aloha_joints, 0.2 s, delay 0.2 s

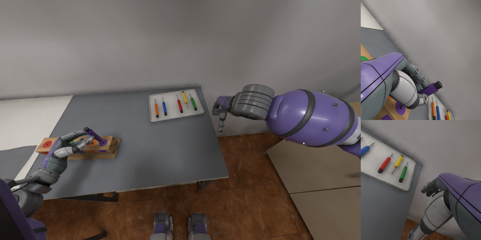R joints 77 55 -69 130 -147 82 -109, 457 -158 915, 0 0 -100, 100 0 0, 96, tips 15 -12 123, 21 106 124, 4 106 125, -13 107 122. L joints -12 12 38 119 107 -40 12, 358 325 935, 62 -78 -8, -78 -63 7, 11, tips 15 -32 124, 24 -58 126, 6 -59 125, -10 -41 60. Torso joints 444. Base. Head 0 54. Camera 154 0 1318, 58 0 -81, 0 -100 0
[-0.217, 0.218, 0.657, 2.074, 1.868, -0.699, 0.214, 0.12, 0.015, -0.032, 0.124, 0.024, -0.058, 0.126, 0.006, -0.059, 0.125, -0.010, -0.041, 0.060, 1.351, 0.964, -1.201, 2.263, -2.563, 1.429, -1.910, 1.00, 0.015, -0.012, 0.123, 0.021, 0.106, 0.124, 0.004, 0.106, 0.125, -0.013, 0.107, 0.122, 0.444, 0.000, 0.000, 0.000, 0.001, 0.950]

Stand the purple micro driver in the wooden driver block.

[-0.207, 0.207, 0.652, 2.052, 1.876, -0.710, 0.186, 0.00, 0.015, -0.040, 0.123, 0.023, -0.052, 0.124, 0.006, -0.057, 0.125, -0.010, -0.041, 0.061, 1.351, 0.964, -1.201, 2.263, -2.563, 1.429, -1.910, 1.00, 0.015, -0.012, 0.123, 0.021, 0.106, 0.124, 0.004, 0.106, 0.125, -0.013, 0.107, 0.122, 0.444, 0.000, 0.000, 0.000, 0.000, 0.950]
